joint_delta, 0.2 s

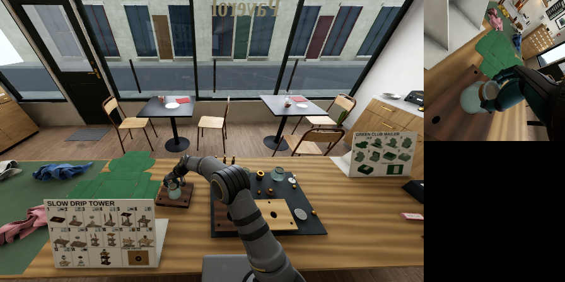R joints -26 52 8 74 36 35 -77, 491 367 904, 1 -2 -100, 17 99 -1, 41, tips 13 13 105, 20 66 105, 5 67 105. Torso joints 589. Base. Head -1 38. Camera 26 159 1575, 79 -1 -61, -1 -100 0

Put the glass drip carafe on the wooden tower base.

R501508503499501493495485t502522496i499490499m500489497
